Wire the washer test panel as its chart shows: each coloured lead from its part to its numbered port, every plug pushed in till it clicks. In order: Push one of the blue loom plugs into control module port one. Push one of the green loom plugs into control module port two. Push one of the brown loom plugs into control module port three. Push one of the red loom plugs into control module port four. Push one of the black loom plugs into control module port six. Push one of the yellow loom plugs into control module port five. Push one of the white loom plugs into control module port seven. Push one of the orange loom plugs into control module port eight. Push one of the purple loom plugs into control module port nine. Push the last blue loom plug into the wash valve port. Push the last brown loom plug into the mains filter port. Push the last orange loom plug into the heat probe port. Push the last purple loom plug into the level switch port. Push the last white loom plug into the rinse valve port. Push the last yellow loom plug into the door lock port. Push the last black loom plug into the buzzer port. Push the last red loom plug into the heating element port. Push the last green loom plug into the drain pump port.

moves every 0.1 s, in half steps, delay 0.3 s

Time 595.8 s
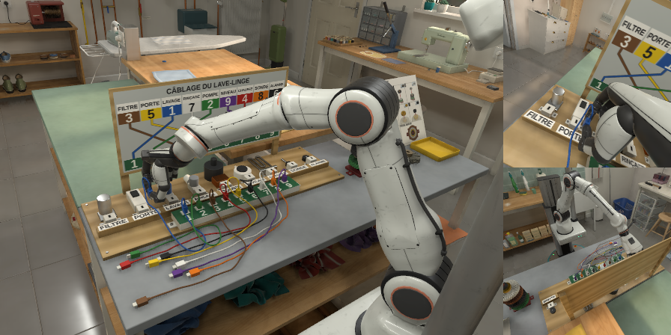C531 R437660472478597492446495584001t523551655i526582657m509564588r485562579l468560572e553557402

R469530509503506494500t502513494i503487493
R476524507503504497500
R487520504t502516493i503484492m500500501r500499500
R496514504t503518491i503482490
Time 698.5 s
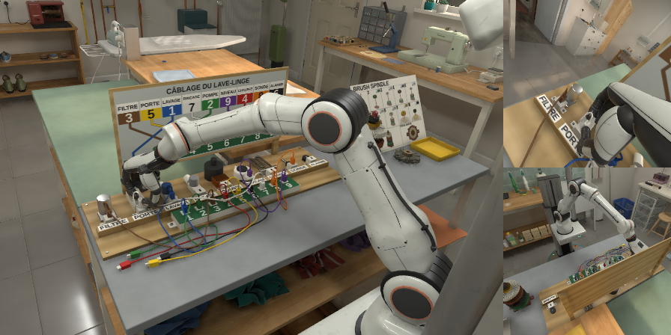C531 R429667475495600500416496554006t524547655i525587657m509562605r486557593l470556585e544565409

R501496499508450497500
R501498499511446500500
R503498500513442501500
R503496500513438501500
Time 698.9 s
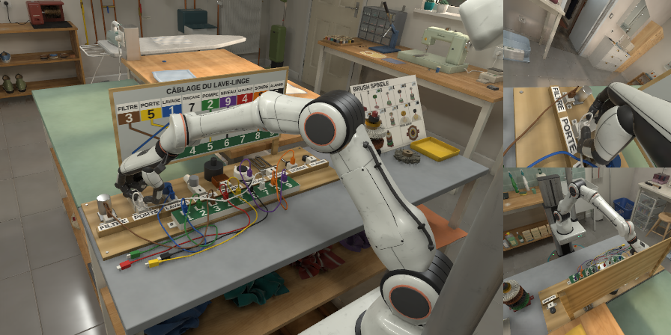C531 R429667475498600505402497521006t524547655i525587657m509562605r486557593l470556585e543567413

R504498499511440503500
R504498499511440503500i500499500
R503498497511442500500
R503498500507462498500
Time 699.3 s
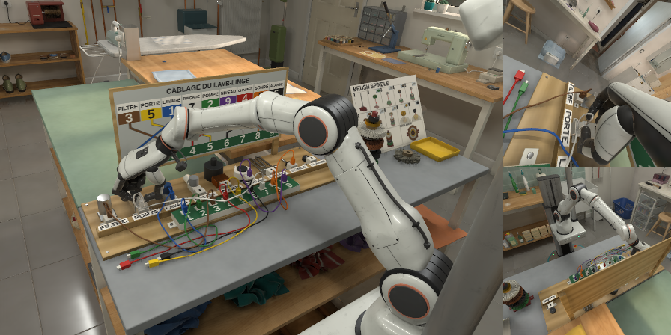C531 R428667476494599515403498476006t524547655i525587657m509562605r486557593l470556585e541571417

R504500501500484500500
hold
hold
hold
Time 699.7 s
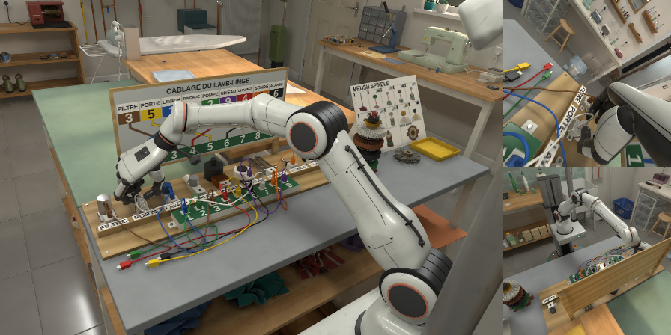C531 R428667476487597520417500444006t524547655i525586657m509562605r486557593l470556585e538576421

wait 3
R500502494
R498506493
R499510496
R501510499t500502500i500497500
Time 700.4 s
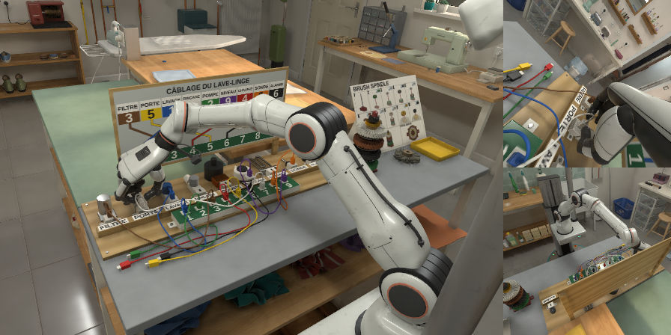C531 R428667476487598518417500444006t524547655i525586657m509562605r486557593l470556585e538577422

R503508500t500505500i501495500
R503504500t500500499i501495500
Rt500498500i500495500
Rt500498500i500495500
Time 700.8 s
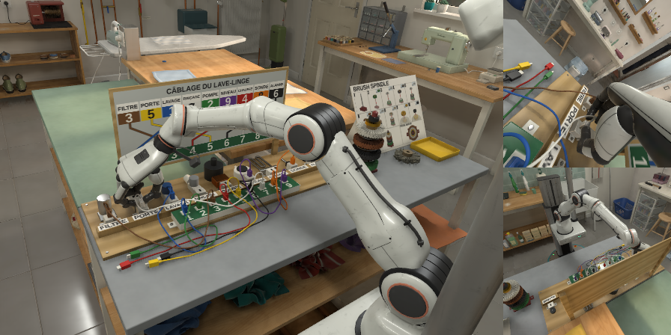C531 R427669475487598518417500444005t524547655i525586657m509562605r486557593l470556585e538577422

Ri500495500
Ri501494500
Rt501506498i501495497l500500499
Rt502516494i503487492m500500497r500500497l500500497
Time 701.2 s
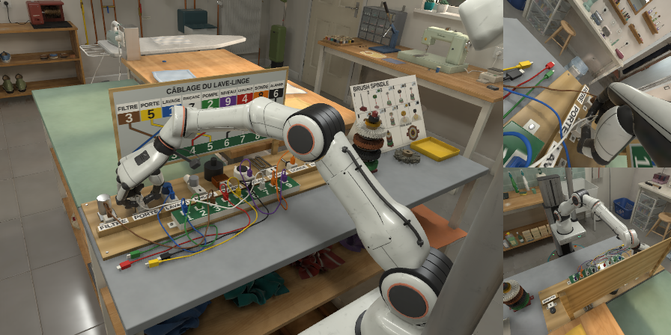C531 R427670475487598518417500444002t524547655i526580657m509562605r486557593l470556585e537578422

Rt503525488i504480486m500500495r500500496l501500496
Rt504527487i505477485r500500496l501501496
Rm500500495r500500496l501501496
Rm500500496r500500496l501501496
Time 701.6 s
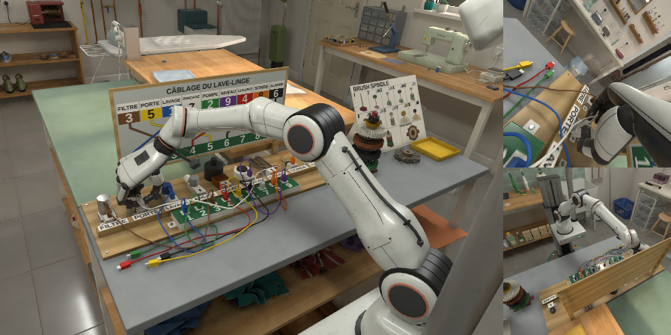C531 R427670475487598518417500444000t524548654i527576657m509562604r486557593l470556584e537578422

Rt504527486m500500496r500501496
R501492499m500500496r500501496l500501497
R501482499i505476484m500500496r499501496l500501497
R501470499501500501500m500500496r499501496l500501497
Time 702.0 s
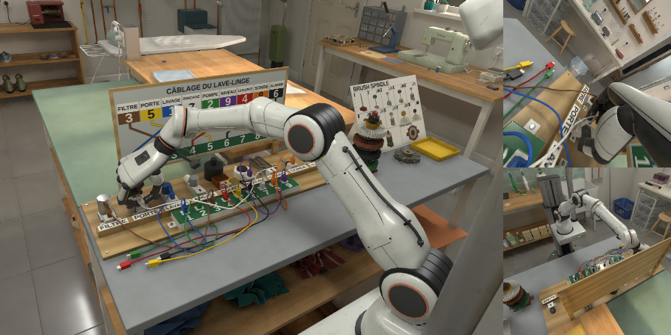C531 R428670475487598518417500445000t524549655i526576657m510562597r486557587l470557578e538578422

R503462500m500501496l500501497
R517452505
R540432514m500502498r500502498
R565436527
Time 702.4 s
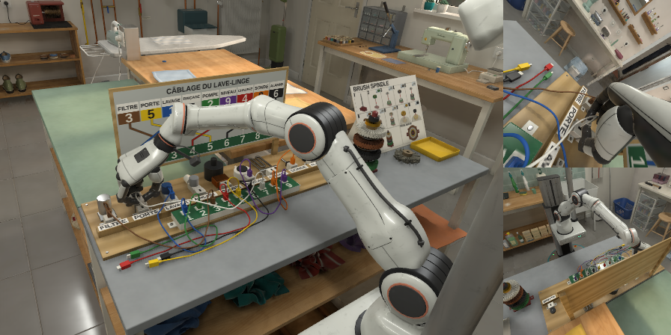C531 R427667475487597519417500444000t523550655i527577657m510562592r486558582l470558574e538576422

R585464544
R596490560
R597498564
R597502564
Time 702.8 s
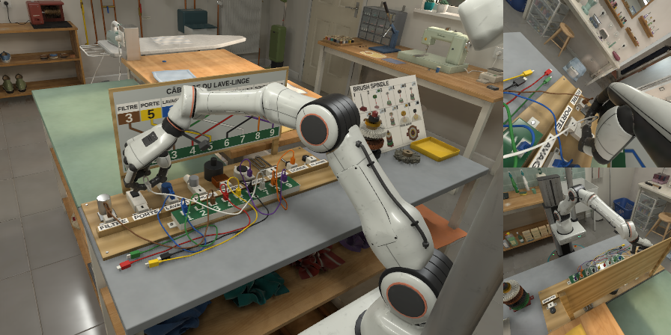C531 R435654478486597519417499444000t523550655i527577657m510564589r486560580l469559573e544570420

R596506562
R580516555
R556534549
R533536535
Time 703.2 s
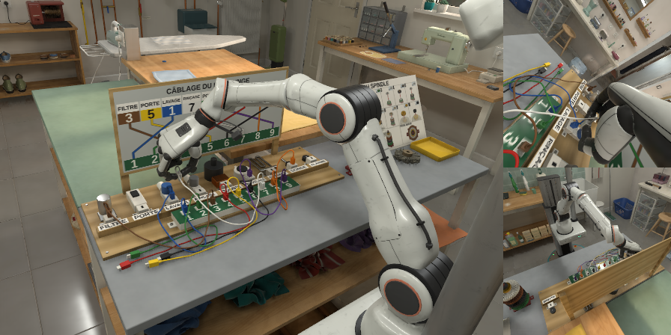C531 R453653489486597519417499444000t523550655i527577657m510564589r486560579l469559572e554566424

R514518514
hold
R501498499
hold
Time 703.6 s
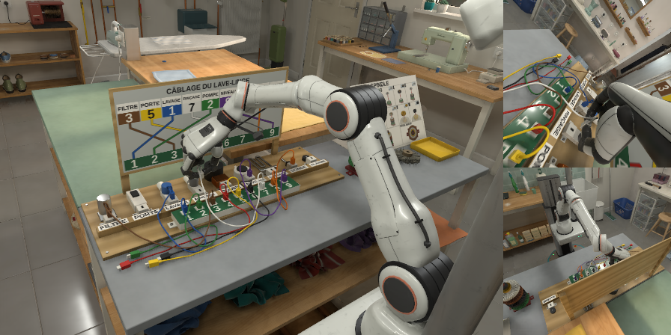C531 R468659502486597518417499444000t523550655i527577657m510564589r486560579l469559572e557568429

hold
hold
R500506500493504499500
R499514501483508497500
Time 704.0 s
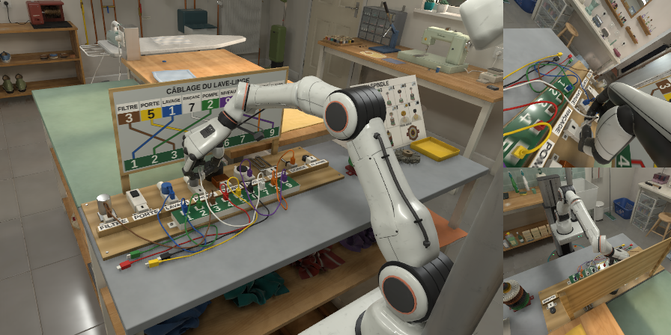C531 R469660502487597519417499444000t523550655i527577657m510564589r486560579l469559572e557569429

R499520504480508497500
R500518503482508499500
R500518503482510499500
R500518503483510500500
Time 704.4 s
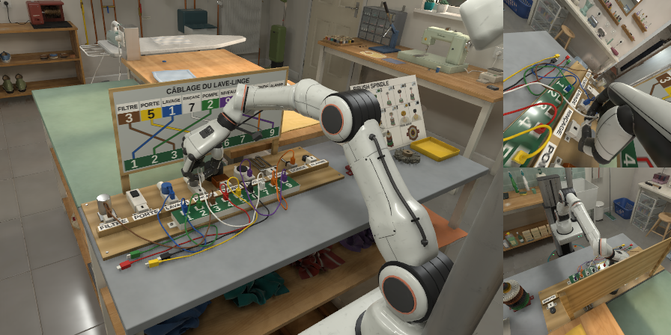C531 R468662502489599511415496448000t523550655i527577657m510564589r486560579l469559572e556571432

R499518501489506500500
R499514501494502500500
R497510500
R499508499
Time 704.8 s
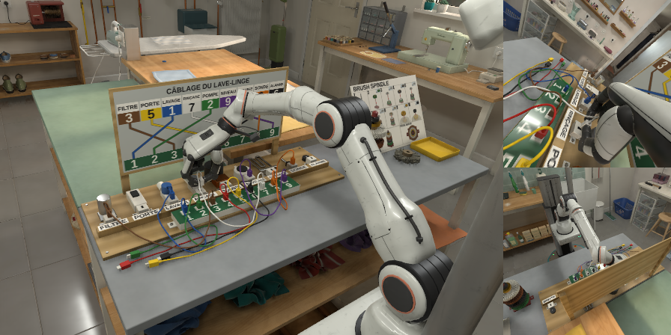C531 R468666502490600499412491454000t523550655i527577657m510564589r486560579l469559572e554578437

R499506499
R501508499
R504512499
R504514499
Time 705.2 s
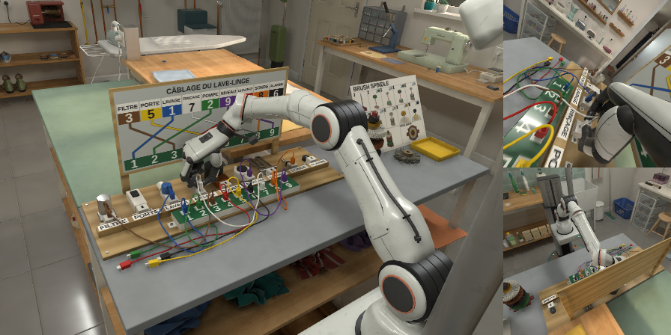C531 R467669502490599497411490455000t523550655i527577657m510564589r486560579l469559572e553580439

R503514500
hold
hold
R503508500501496501500
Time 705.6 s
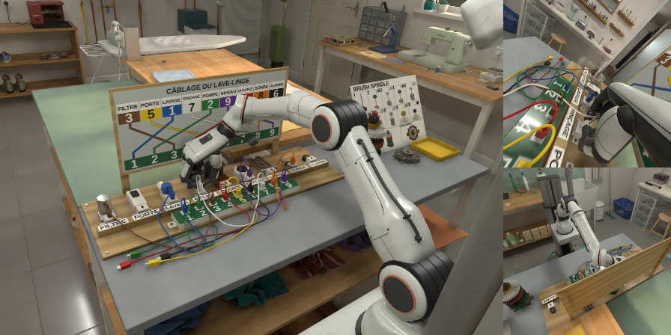C531 R467670502490599497411490455000t523550655i527577657m510564589r486560579l469559572e553580439

R504508499501494501500
R503514500
R503518500500498500500
R504524499
R504528499
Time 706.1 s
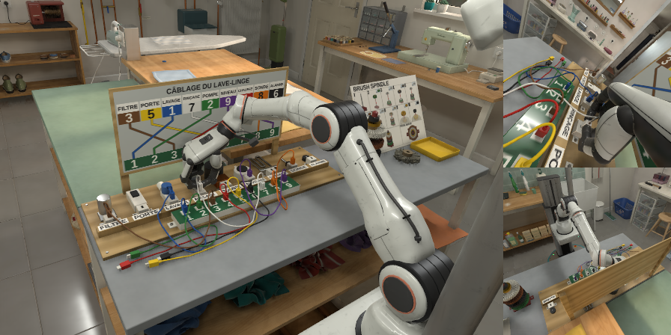C531 R467670502489599497412489453000t523550655i527577657m510564589r486560579l469559572e553581439

R503528500
R503530500
hold
R504530499
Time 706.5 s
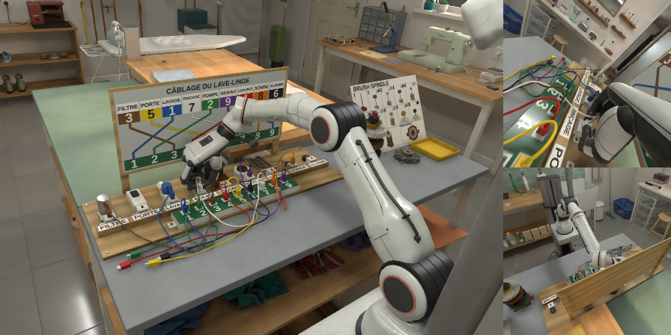C531 R467672502489599497413489453000t523550654i527577657m510564589r486560579l469559572e553581440

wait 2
R503514500t504523489i504479486m500499501r499501501l500500501
R503500500t502508495i500495494m499498507r500499505l501499502
R500496500t501491500i498515499m499501510r500497512l501498506
R499492499t501484502i498521500m499499513r500499508l501497510
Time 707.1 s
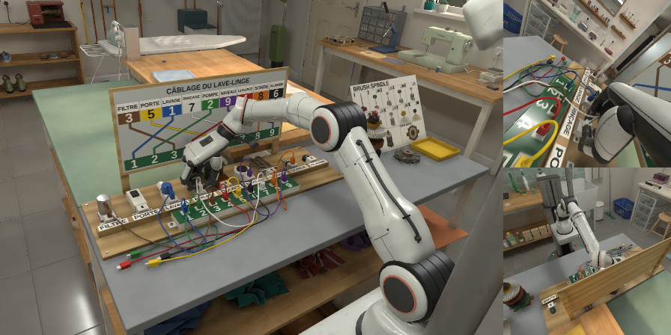C531 R467672502489599497413489453000t523550654i527577657m510564589r486560579l469559572e553581440

R499486496t500483502i497522501m500499511r500499504
R499486496t500490502i499510501r500500503l500499505
R497488497t500498499i500502500m500500502
R496488496i500498500r500500503
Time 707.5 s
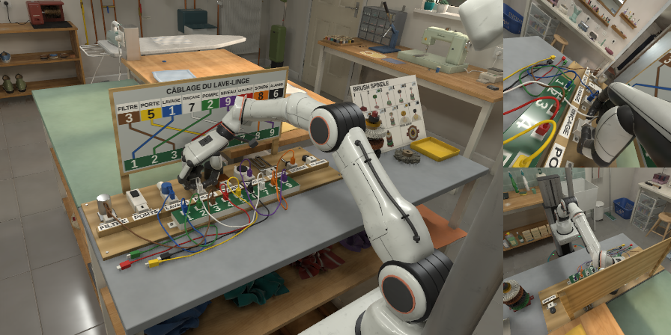C531 R467671502490599497413489452013t524543654i525590656m509563600r486558590l470556579e553581440

R496486496
R496486496
R497486497
R499484496
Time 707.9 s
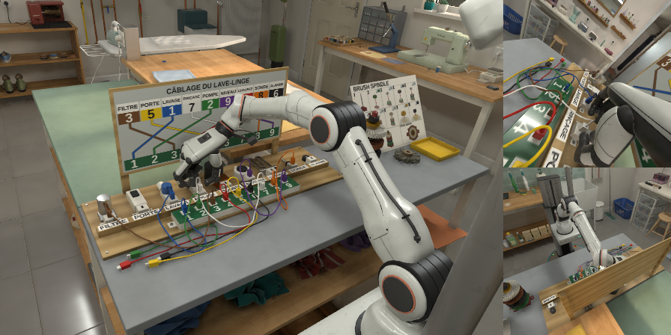C531 R466669501489599497413489452026t524534655i524600656m509562606r486558592l469555584e552581439

R497478494
R494468494
R493442490500506500500
R493420485500514500500t500504500i500497500
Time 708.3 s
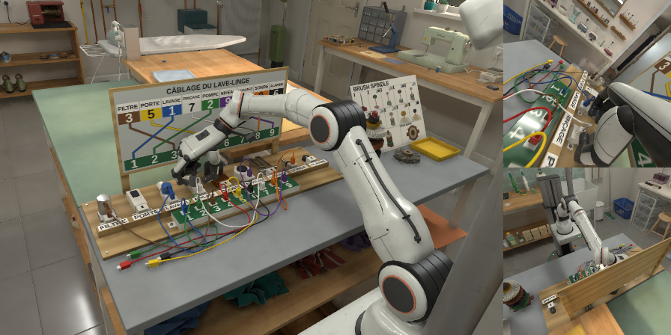C531 R465666501489599497413489452025t524534654i524599656m509562606r486558593l469555584e552580438

R495440473501530499500t500506500i500495500
R498478465500546497500
R499498460501556499500i501495500
R502500458503562497500i500495500
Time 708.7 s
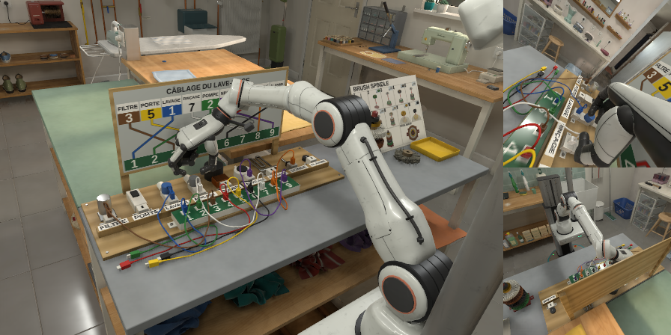C531 R463657499489599497411489455025t524534654i524599656m509562606r486558593l469555584e554575434

R504500456503560497500t500501500
R504500462504554499500t500502500i500498500
R504502467504548499500t501501500i501497499l501500500
R502502472503540497500i500499499
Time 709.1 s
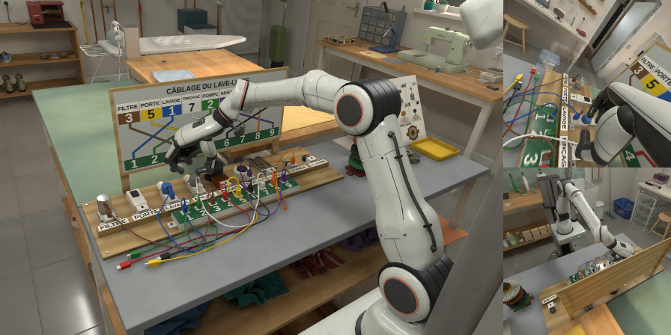C531 R462652492491600501401491490016t524540654i524593657m509562605r486558593l469555584e561560418

R501500476503534497500t500502500i500497499m500500499
R501500479503530497500t500501500i500501500m500500501
R503500477503530497500m500500501
R504500479503530497500m500500501
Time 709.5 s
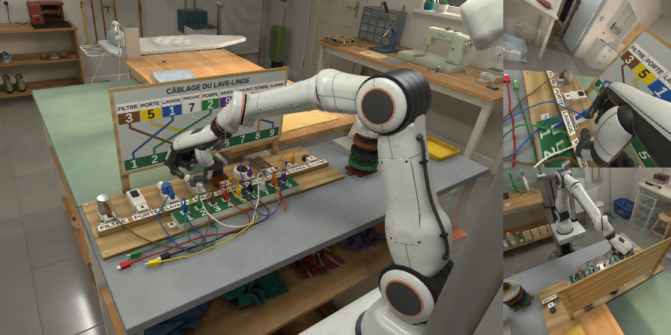C531 R463652484494600504405493530013t524542654i525590656m509562605r486558593l470555584e566552405

R503500480501528499500
R501500482501526499500
R503502480503528497500
R503498480503528497500
